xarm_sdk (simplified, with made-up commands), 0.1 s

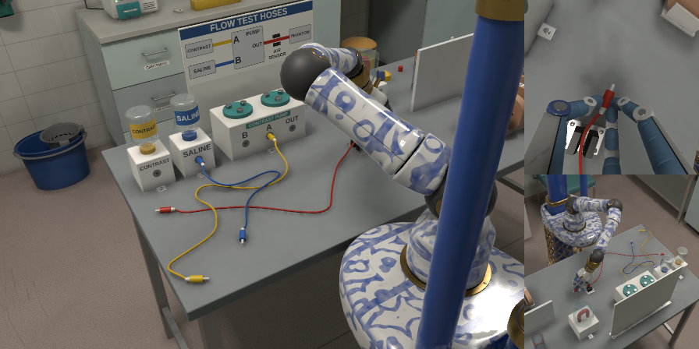R 523 -252 48, -6 -49 -87, -99 11 0, 6, tips 0 -22 145, 7 1 148, -3 2 145. Base. Camera -355 570 720, 74 -37 -57, -48 -87 -6
arm.set_servo_cartesian([522.9, -251.8, 47.6, 179.7, -29.5, -96.2])
arm.set_gripper_position(34)
arm.move_thumb(0.0, -22.4, 145.3)
arm.move_index(6.6, 0.9, 147.7)
arm.move_middle(-2.8, 1.9, 145.4)
base.move(0.0, 0.0, 0.0)

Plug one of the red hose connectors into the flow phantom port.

arm.set_servo_cartesian([522.0, -253.5, 43.4, 179.8, -29.6, -96.3])
arm.set_gripper_position(135)
arm.move_thumb(0.0, -1.2, 135.1)
arm.move_index(-25.5, -15.0, 120.6)
arm.move_middle(23.3, -13.1, 122.3)
base.move(0.1, -0.1, 0.0)
